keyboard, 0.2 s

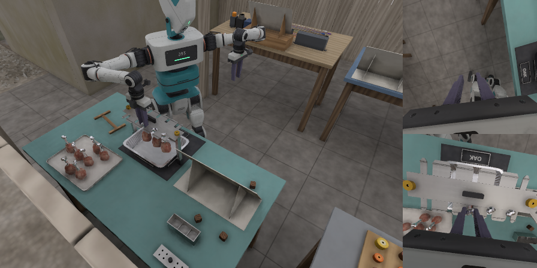R -304 833 931, 0 100 -1, 80 -1 -60, 24. L 206 790 1300, 0 100 0, -70 0 -71, 38. Base. Camera 1091, 0 70 71, 100 1 0

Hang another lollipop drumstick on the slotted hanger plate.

R> d4 f9 w5 x4
